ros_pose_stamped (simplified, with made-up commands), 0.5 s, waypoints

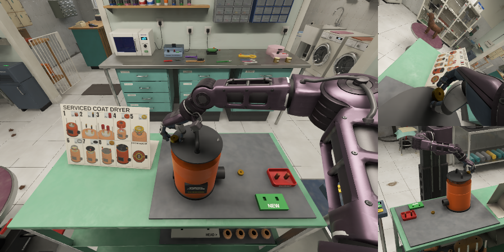R 493 13 282, 0 -1 -100, 34 94 -1, 33, tips 13 16 104, 20 61 105, 5 62 105, -8 34 55, -18 33 50. Base. Camera 135 -9 653, 75 -6 -66, -8 -100 0
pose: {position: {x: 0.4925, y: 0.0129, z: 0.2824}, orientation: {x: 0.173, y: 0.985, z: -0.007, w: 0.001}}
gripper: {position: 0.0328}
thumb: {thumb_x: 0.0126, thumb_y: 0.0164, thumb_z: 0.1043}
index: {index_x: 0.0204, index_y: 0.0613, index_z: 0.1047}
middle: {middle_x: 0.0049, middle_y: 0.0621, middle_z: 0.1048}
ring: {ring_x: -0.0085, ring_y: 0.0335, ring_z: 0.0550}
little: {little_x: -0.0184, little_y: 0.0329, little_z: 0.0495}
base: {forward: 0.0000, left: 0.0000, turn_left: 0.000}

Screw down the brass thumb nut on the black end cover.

pose: {position: {x: 0.4929, y: 0.0129, z: 0.2822}, orientation: {x: -0.253, y: 0.968, z: -0.001, w: 0.000}}
gripper: {position: 0.0224}
thumb: {thumb_x: 0.0126, thumb_y: 0.0245, thumb_z: 0.1043}
index: {index_x: 0.0204, index_y: 0.0599, index_z: 0.1048}
middle: {middle_x: 0.0049, middle_y: 0.0595, middle_z: 0.1049}
ring: {ring_x: -0.0085, ring_y: 0.0336, ring_z: 0.0545}
little: {little_x: -0.0182, little_y: 0.0329, little_z: 0.0496}
base: {forward: 0.0000, left: -0.0001, turn_left: 0.000}
